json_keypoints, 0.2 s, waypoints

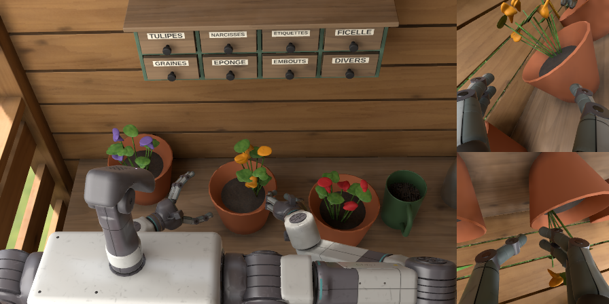R 516 -306 808, 80 20 -56, -13 98 17, 19, tips 0 -19 146, 12 18 147, -12 18 146. L 546 -61 774, 69 -71 -15, -56 -39 -73, 123, tips 0 70 145, 12 -69 146, -12 -69 146. Camera -469 -264 2260, 62 6 -78, 3 -100 -5
{"right": {"points": [419.7, -330.4, 875.6, 518.5, -325.3, 805.0, 513.6, -287.1, 811.8], "thumb": [0.0, -18.5, 145.6], "index": [11.5, 17.7, 146.8], "middle": [-11.5, 17.7, 146.3]}, "left": {"points": [463.1, 24.5, 792.0, 505.9, -88.5, 722.2, 585.7, -32.6, 826.3], "thumb": [0.0, 70.3, 145.2], "index": [11.5, -69.5, 146.1], "middle": [-11.5, -69.3, 146.2]}}

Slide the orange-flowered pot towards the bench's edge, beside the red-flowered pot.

{"right": {"points": [417.4, -340.2, 867.5, 508.6, -324.7, 789.0, 501.7, -290.1, 796.1], "thumb": [0.0, -16.1, 145.1], "index": [11.5, 15.2, 146.3], "middle": [-11.5, 16.6, 147.2]}, "left": {"points": [458.5, 11.3, 794.8, 508.2, -95.4, 719.6, 589.6, -31.1, 817.8], "thumb": [0.0, 69.7, 145.3], "index": [11.5, -69.3, 146.2], "middle": [-11.5, -69.2, 146.3]}}
